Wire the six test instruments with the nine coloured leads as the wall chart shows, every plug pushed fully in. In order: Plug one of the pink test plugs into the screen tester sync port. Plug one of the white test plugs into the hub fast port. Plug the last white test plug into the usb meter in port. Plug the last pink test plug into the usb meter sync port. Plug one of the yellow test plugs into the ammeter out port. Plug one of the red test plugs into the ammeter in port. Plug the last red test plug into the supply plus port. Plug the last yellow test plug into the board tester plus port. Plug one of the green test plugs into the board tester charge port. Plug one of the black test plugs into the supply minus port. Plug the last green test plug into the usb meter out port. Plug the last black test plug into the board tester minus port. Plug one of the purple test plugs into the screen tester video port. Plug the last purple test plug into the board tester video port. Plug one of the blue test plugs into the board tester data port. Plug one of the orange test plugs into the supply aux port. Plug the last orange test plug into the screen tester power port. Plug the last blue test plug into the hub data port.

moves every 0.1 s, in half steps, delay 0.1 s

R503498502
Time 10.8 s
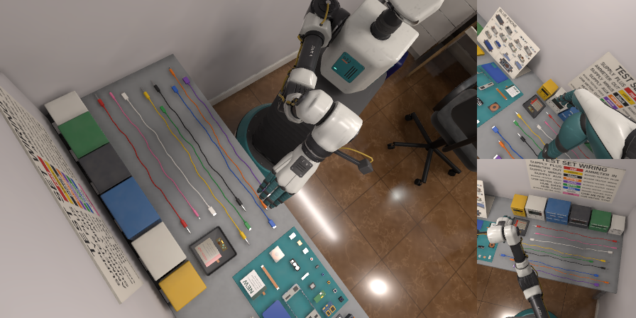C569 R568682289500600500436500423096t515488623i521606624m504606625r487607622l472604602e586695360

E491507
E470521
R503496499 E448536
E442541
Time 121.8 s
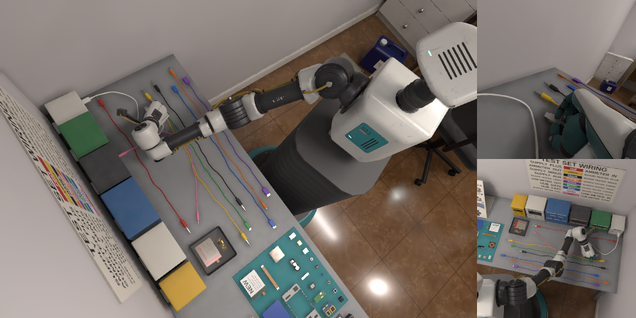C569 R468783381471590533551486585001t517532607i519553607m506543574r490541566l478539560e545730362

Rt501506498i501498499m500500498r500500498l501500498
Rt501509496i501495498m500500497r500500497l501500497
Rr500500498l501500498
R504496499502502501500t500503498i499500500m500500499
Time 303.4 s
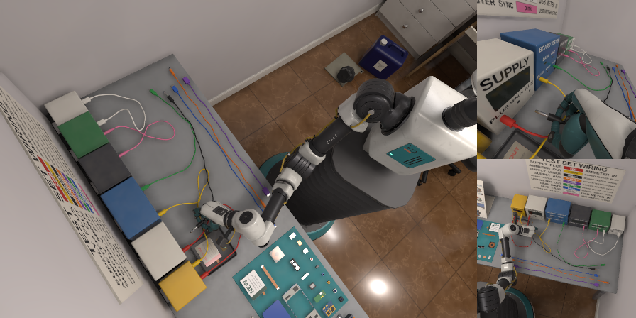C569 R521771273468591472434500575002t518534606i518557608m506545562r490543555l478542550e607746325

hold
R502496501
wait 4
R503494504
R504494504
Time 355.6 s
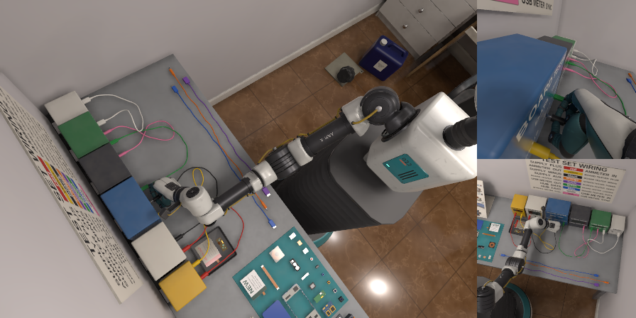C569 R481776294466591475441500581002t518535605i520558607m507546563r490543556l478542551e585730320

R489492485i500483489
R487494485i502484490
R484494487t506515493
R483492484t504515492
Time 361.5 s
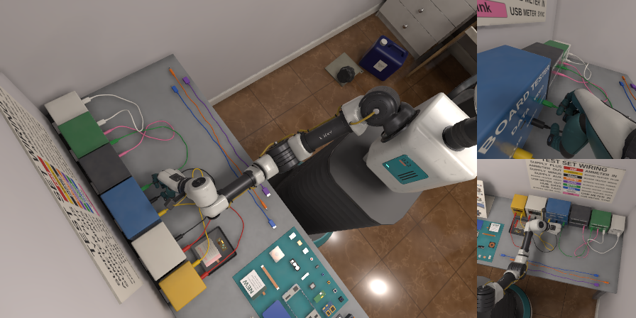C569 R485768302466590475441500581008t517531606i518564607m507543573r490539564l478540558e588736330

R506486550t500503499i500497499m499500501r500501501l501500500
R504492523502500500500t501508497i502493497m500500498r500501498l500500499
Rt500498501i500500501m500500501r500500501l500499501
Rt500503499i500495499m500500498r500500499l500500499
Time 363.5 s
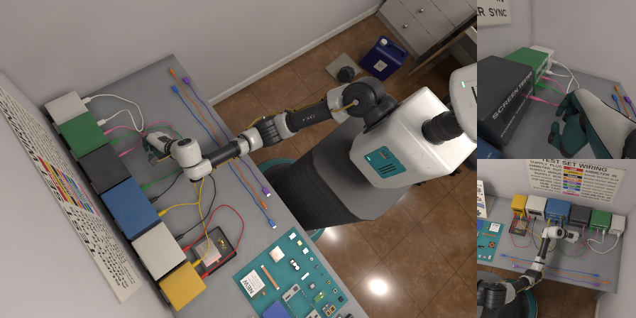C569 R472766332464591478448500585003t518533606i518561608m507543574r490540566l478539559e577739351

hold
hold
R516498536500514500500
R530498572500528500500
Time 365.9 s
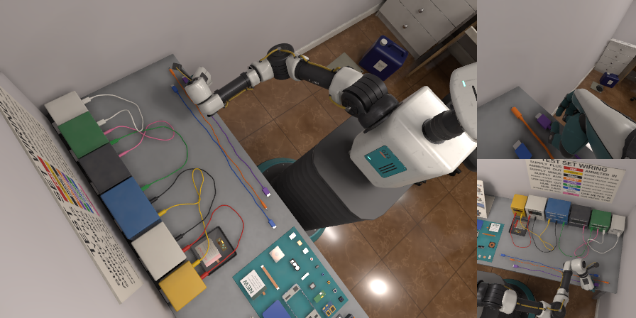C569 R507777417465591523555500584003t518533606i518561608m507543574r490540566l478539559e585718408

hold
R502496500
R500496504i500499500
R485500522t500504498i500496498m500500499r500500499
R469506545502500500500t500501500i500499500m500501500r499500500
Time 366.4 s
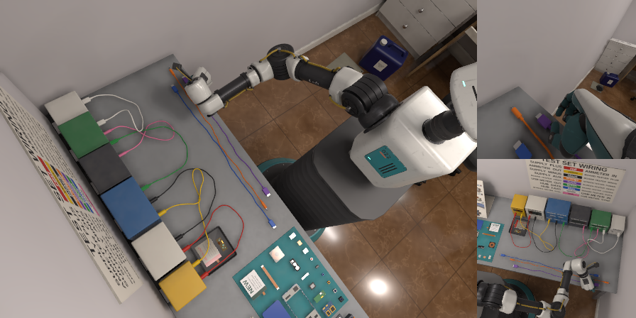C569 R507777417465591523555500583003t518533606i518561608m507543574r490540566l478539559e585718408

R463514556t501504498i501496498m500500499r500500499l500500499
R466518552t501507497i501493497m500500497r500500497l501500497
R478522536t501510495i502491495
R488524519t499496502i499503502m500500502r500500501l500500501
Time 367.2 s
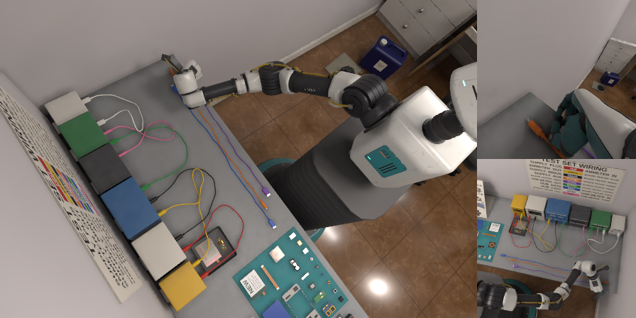C569 R497784428466591525560500580004t517533606i518561607m507543573r490540566l479539559e577725394

R533496455t500496500
R532496463
R521502478
R509506491
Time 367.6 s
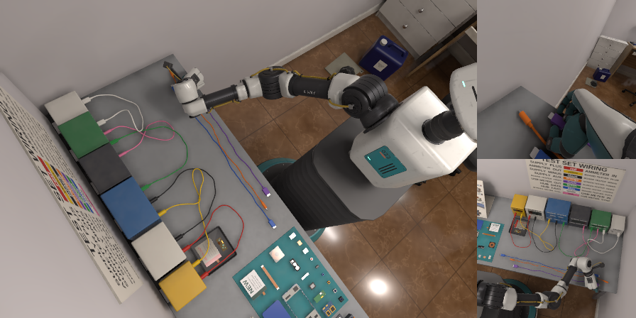C569 R501784420468590528564499576014t517526606i517568607m507543574r490540566l478539559e580728393

R502504498
R502504498
Rt500504500i501495500
hold
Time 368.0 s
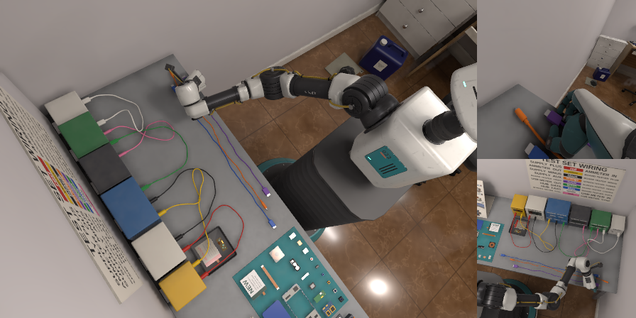C569 R502784419468590528565499576014t518527606i517568607m507543574r490540566l478539559e580728393

hold
Rt499503501i500496501
Ri499500500
Rt499502500i500497499
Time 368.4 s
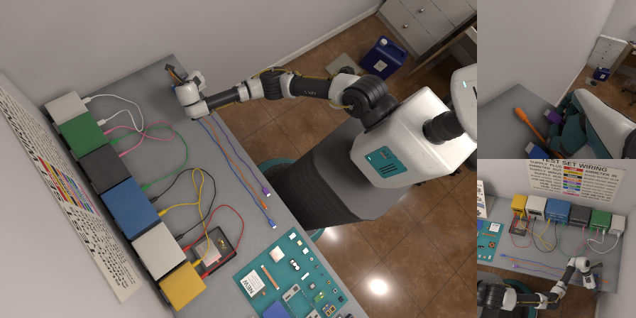C569 R502784419468590528564499576009t518529606i518563608m507543574r490540566l478539559e580728393

Rt500510496i502490495m500500498r500500498l501500498
Rt501516492i503483491m500500497r500500497
Rt501518491i503483490m500500497l501500497
Ri501482490m500500497r500500497
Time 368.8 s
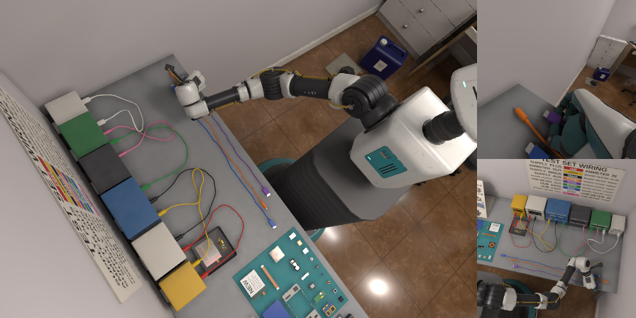C569 R502784419468590528564499576006t518531605i521561608m507543572r490540564l479539558e580728393

Ri497483490m500500497r500500497l500500498
Rt502517492i500482489m500500497r500500497l500500498
Rm500500497r500500497l500501498
R504504498498500500500
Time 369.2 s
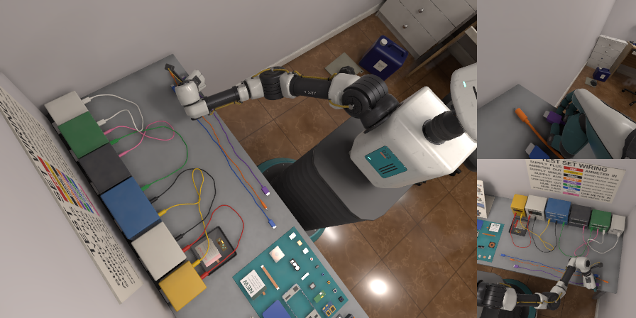C569 R502784419468590528564499576006t517531606i518562608m507543568r490540561l479539555e580728393

Ri504481488m500500497r500501497l500501498
hold
hold
R501470490t501518490m500501498r499501499l500501498
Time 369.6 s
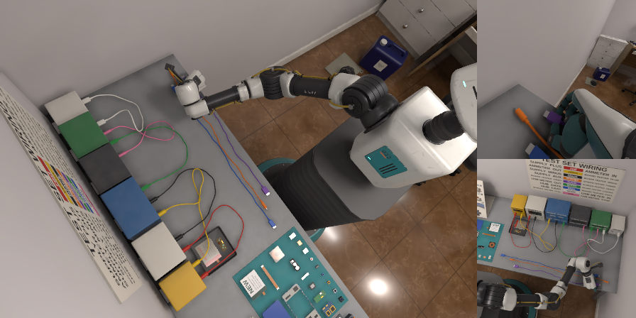C569 R502784419468590528564500576006t517531606i518562608m507543565r490541558l479541553e580728393

R497436477
R488412460500490500500
R482420444500480500500t501517490m500501500r500501499
R480446431500470500500
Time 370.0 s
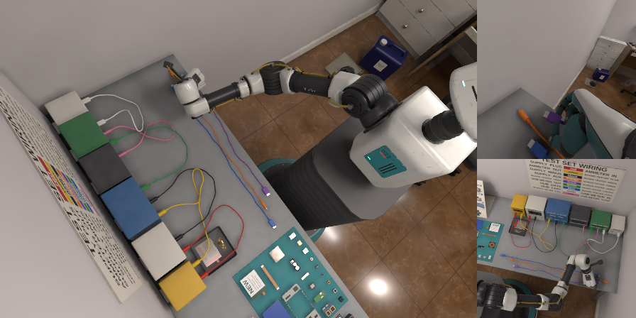C569 R501775415467591527563500578006t517531606i518562609m507544563r490542557l478542551e579725397

R476472425500464500500
R477492423500460500500
R474496425500460500500t500513493i503484490m500500499r500501499
R476498427500460500500t499510495i503487493
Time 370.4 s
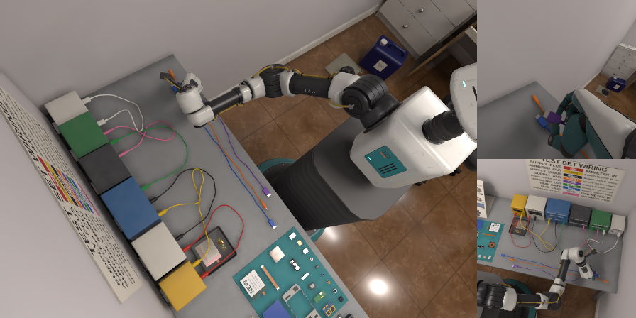C569 R496768401462591518543500590007t517531606i518562609m507545563r490542556l478542551e580728393

R476496427500460500500t499506497i499491495
R476498425500460502500t501507496
R476498425500460502500t502506497
R476498425500460500500i501489494
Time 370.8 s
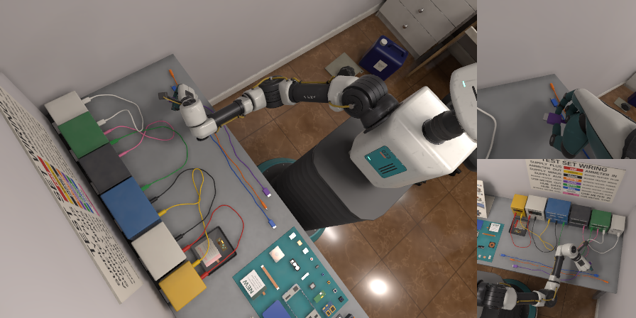C569 R490768386459591507517500599006t514532606i519562609m507545562r490543555l478542551e581733386

R476496425500460500500
R476496427500460502500
R476496427500458502500t501507496m500500501
R476496427500460500500
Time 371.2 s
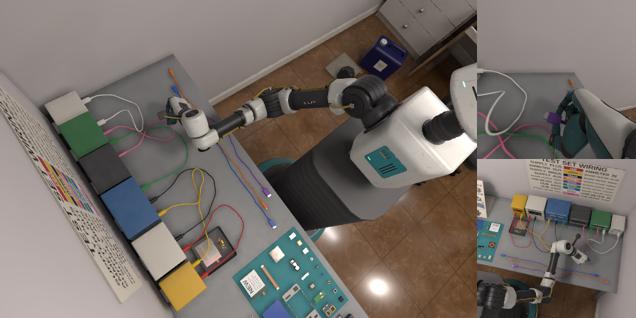C569 R485768370458591496489499599007t515532606i518562609m507545562r490543555l478542551e582737378

R476498425500460500500t500507496
R476498425498460502500
R476500427498460502500i502488493
R474500427500460500500
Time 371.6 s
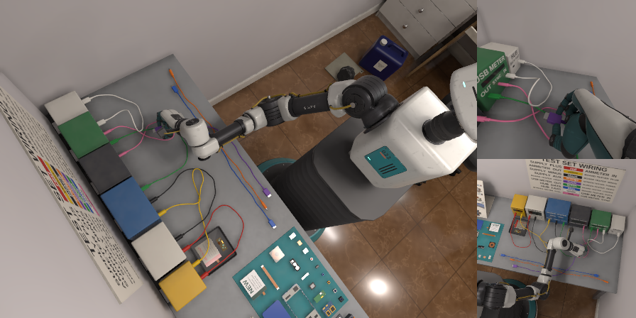C569 R480769355461591485462500593007t514532606i518562609m507545563r490543555l478542551e582740371

R476504427500460500500t501509495i503486492
R478506431500464500500t501511494i503485491
R482508444500472502500t502513493i504483490
R492504467500484502500t502515492i504481488
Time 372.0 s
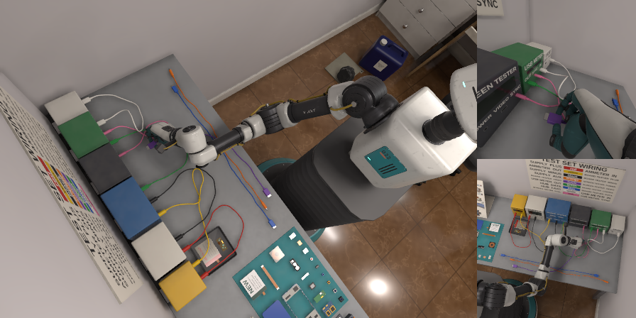C569 R475770340467591475439500579007t514532606i518562609m507545563r490543555l478542551e580740363

Rt503514493i504482489
R502496498t502509495i503486492m500500499
Rt502506497i502489494
hold
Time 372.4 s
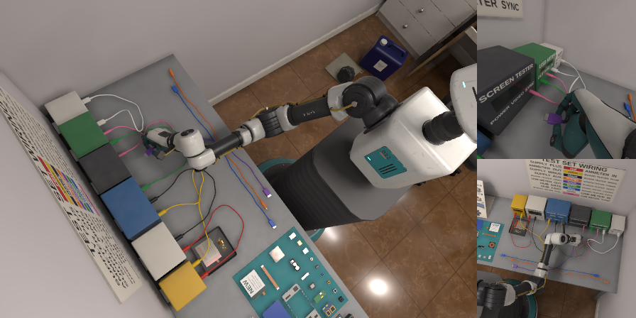C569 R473771336468591473434499575006t513532606i518562609m507545563r490543555l478542551e580740361

hold
R485502488502512502500
R468506476504524504500
R458510465506528505500t501507496i502488493m500500501
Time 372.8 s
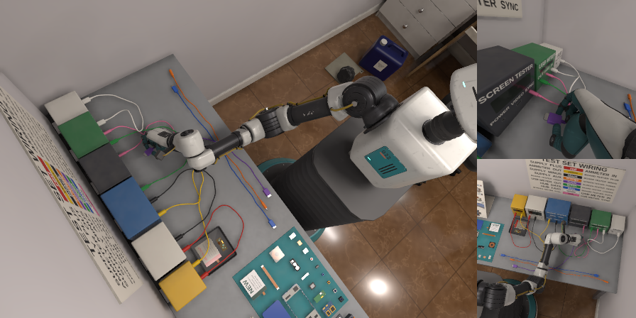C569 R472771336467591474435499576007t514532606i518562609m507545562r490543555l478542551e579740359

R458510465506526505500t502509495i503486492
R461508469504518504500t502511494i503485491
R466504476t502513493i503483490
R476500483t502515492i503482489
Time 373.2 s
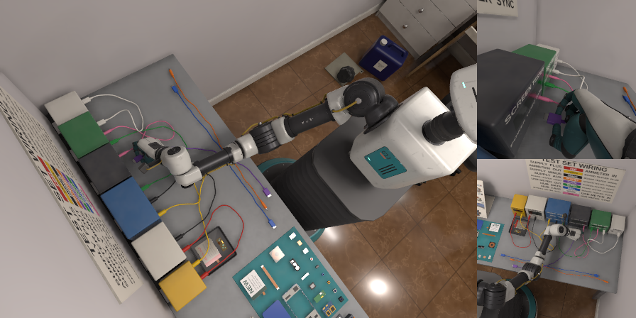C569 R463774329461590482449495586006t514532606i519562609m507545563r490543555l478542551e572733342

R483498486t502514493
R489496491t502512494i502484491m500500499
R493494493t502507496i503488493
R497496494t502506497i502489494
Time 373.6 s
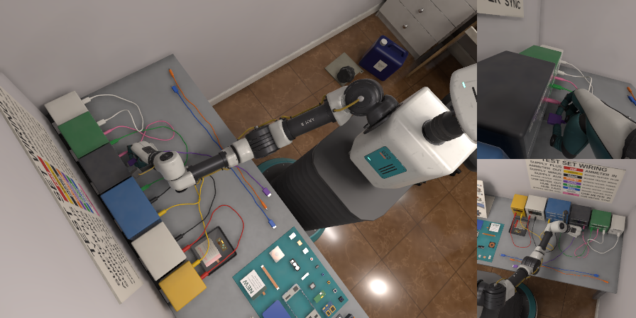C569 R459775326461590483450495586006t513532606i518562609m507545563r490543555l478542551e568728336

hold
R500496496t502507496i502489493
R498496498t502509495i503487492
R498496496500498500500t502511494i503485491m500500501
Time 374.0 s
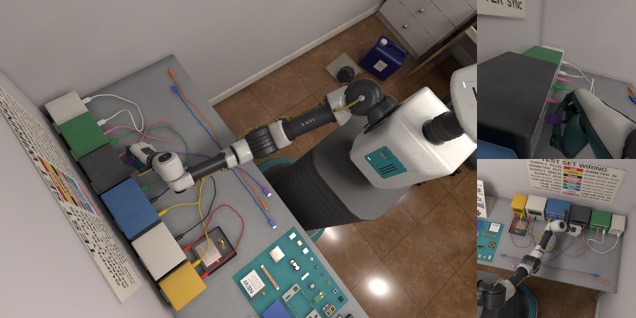C569 R458775326461590483450495587006t513532606i518562609m507545562r490543555l478542551e567727335

R499494494500496500500t502513493i502484490
R499494494500496500500t503514493i503482489
Rt503516492i500481488
Ri498483489
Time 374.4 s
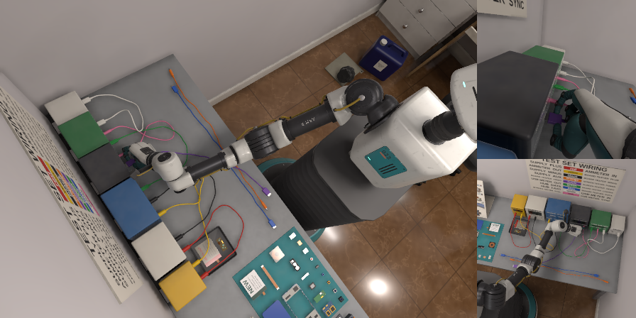C569 R457775326461590483449495586005t513533605i523561609m507545563r490543555l478542551e567726335

Ri502481488
Rt505515492
hold
hold
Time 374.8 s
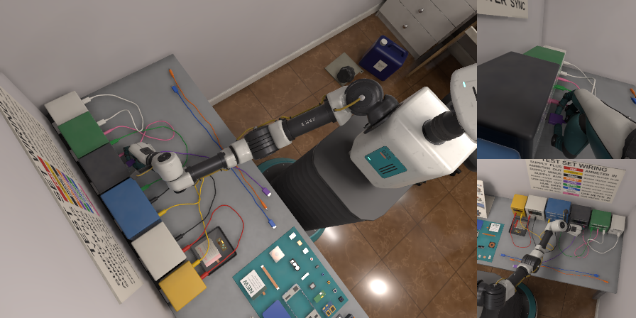C569 R457775325461590482449495586006t511533606i519562609m507545563r490543555l478542551e567726335

hold
R500496498500494500500
R500496496500492500500
R498494496502490502500
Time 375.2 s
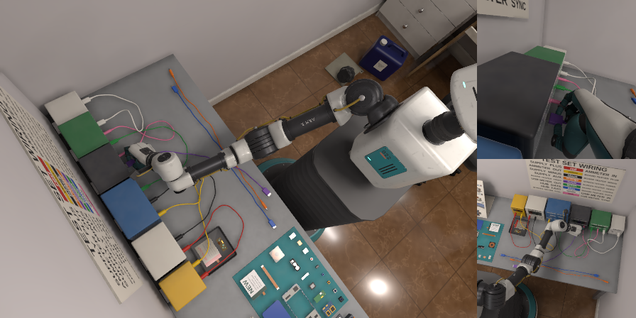C569 R457775325461590482448495585006t511533606i518562609m507545563r490543555l478542551e567727335

R499494494502490502500
R499496494502490502500
R497494494502490502500
Ri504480486
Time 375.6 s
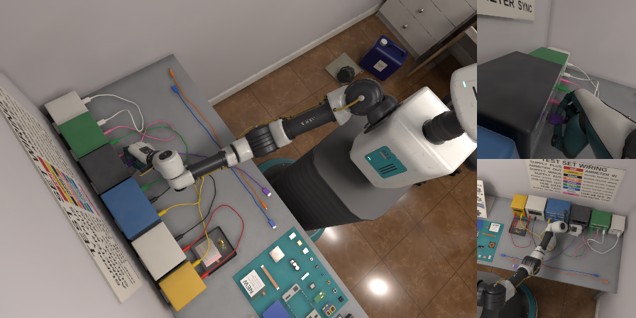C569 R457775325462590481443493582006t511533606i518562609m507545563r490543555l478542551e567728337

R499494492
hold
hold
R501494490
R503494488
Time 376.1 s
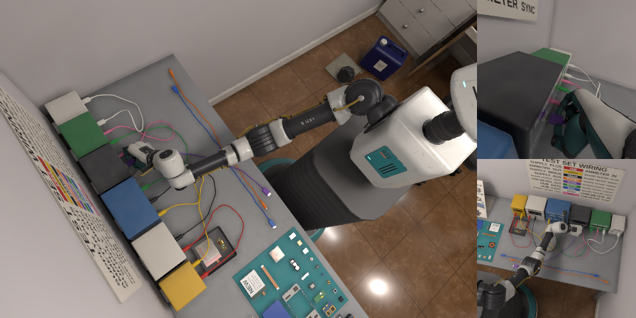C569 R457775325462590480441492580006t511533606i518562609m507545563r490543555l478542551e568728337

hold
R502494486
R499494488
R497494488
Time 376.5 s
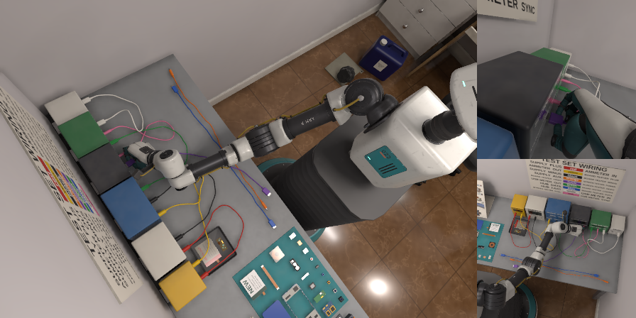C569 R457775325462590481441492580006t512533606i518563609m507545563r490543555l478542551e568729337

R498494486
R498492482
R496492483
R496492485
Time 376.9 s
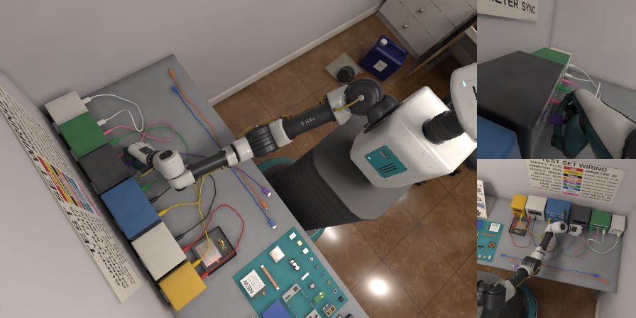C569 R457775325462590481441492580006t512533606i518563609m507545563r490543555l478542551e568728337

hold
R498490484
hold
hold
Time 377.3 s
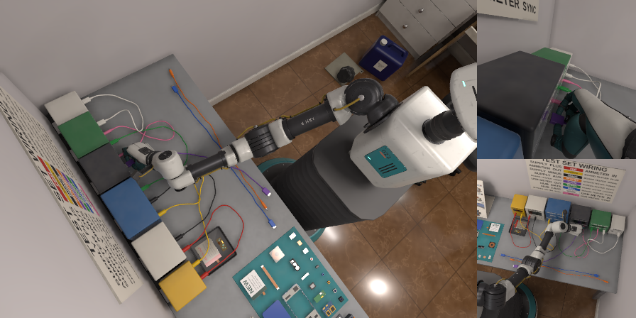C569 R456775325462591481441492580006t512533606i518563609m507545563r490543555l478542551e567727336

R500490484
R502490484
R502490482
R502492482
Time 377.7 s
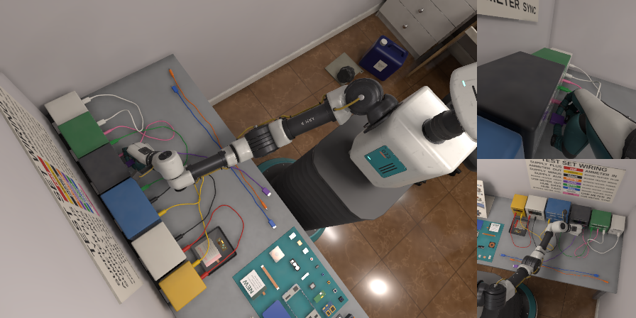C569 R456775324462590481441492580006t512532606i518563609m507545563r490543555l478542551e567727336

R498492484
R496492485
R496490483
R498492482
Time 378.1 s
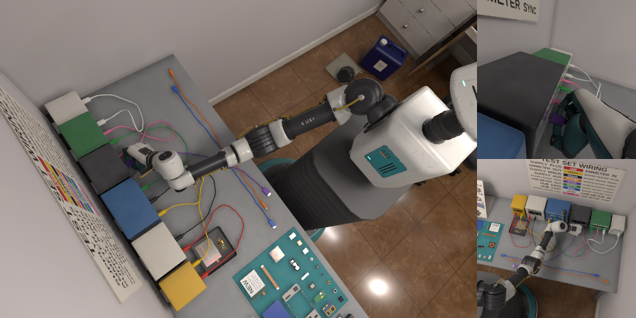C569 R457775324462591481441492580006t513532606i518563609m507545563r490543555l478542551e567727336

R496492481
hold
hold
hold
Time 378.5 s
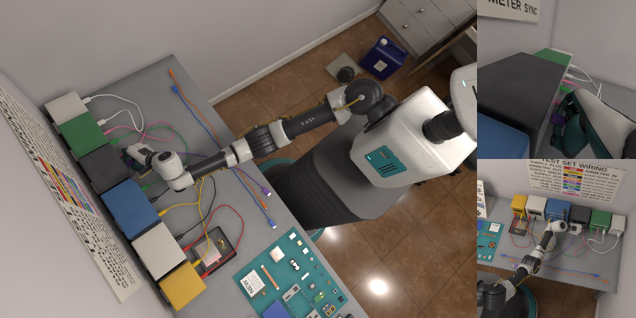C569 R456775324462590481441492580006t513532606i518563609m507545563r490543555l478542551e567727335

hold
hold
R501494492t502512494i503484490
R502494496t501504498i501494497
Rt500499500i500501500
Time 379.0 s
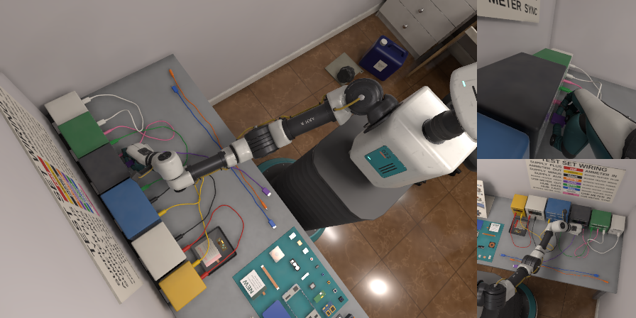C569 R456774324462590480441492580006t513532606i517563609m507545563r490543555l478542551e567727335

R502496496t500496500i500503500
Rt500495502i500504500
R506496501t500497500
R507496505502500502500
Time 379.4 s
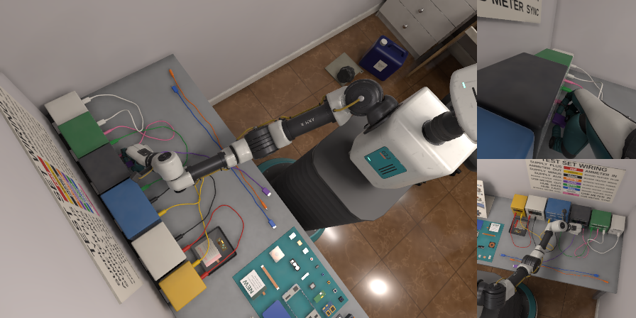C569 R456774323462590480440492580012t513528607i517567609m507545563r490543555l478542551e567727336

R511496509506500503500
R511502509507500505500t501500500m500499503r500498502l500499502
R511508507507500505500t503499500i500500499m500499506r500499503l500499503
R509508505i500499499m500500506r500498507l501498506
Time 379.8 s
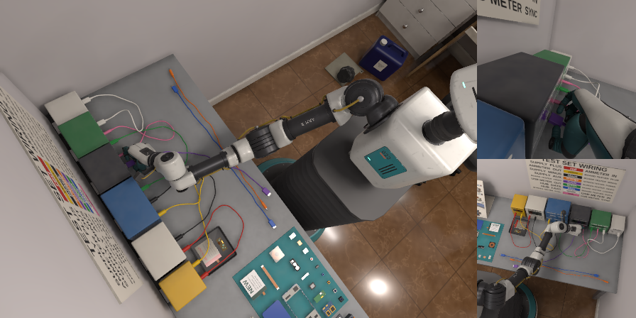C569 R457775325460590483440488579013t514528606i517568609m507544565r490542557l478541552e569729337

R506500501502500502500m500500506l500500504
R504496500t501500501m500499505r500500504l500500503
Rt501504501i500495500m499499505r500500504l501499504
Rl501499503
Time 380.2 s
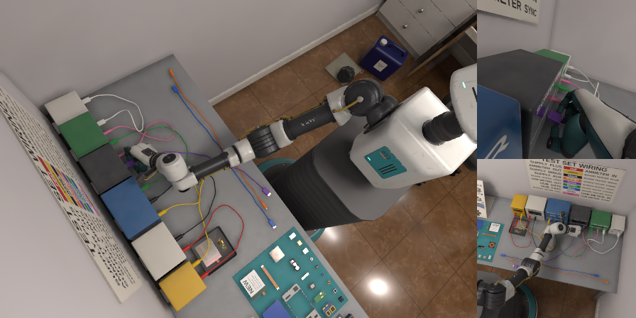C569 R458776325459590484441487579012t516527606i517567608m507543572r490541563l478540557e570730337

Rt501504500i501495500
Rt500501500i500499500
Rt501504497i501493496m500501499r500500499l500500499
Rt501511494i502487493m501500497r500500497l500500497
Rt502516491i504483490
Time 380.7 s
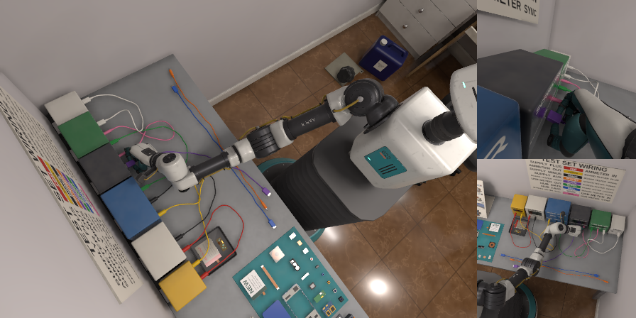C569 R458776325459590484441487579007t517531607i518563608m506543574r490541565l479539559e570730337

Rm500500497r500500497l501501497
Rt502517492i504483491m500500497r500500497l501501498
Rm500500497l501501498
Rm500500497r500500497l500500498
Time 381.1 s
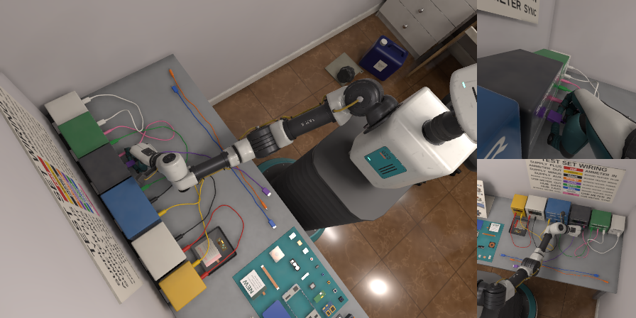C569 R458776325459590485441487579005t518532605i518562607m506543570r490541561l479540555e570730337

Ri504482490m500500497l500500498
R502494500m500500497r500501497l500500498
R500492500498500500500
R500492500496500498500m500500497l500501498
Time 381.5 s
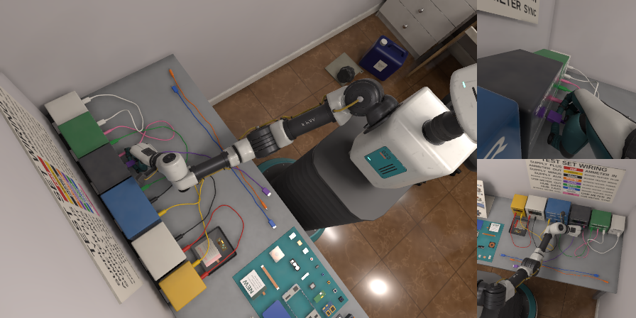C569 R458776325459590484441487579005t518532606i518561608m507543566r490541558l479540553e570730337

R500492498m500501498r499501498
R498492496
hold
R499492494
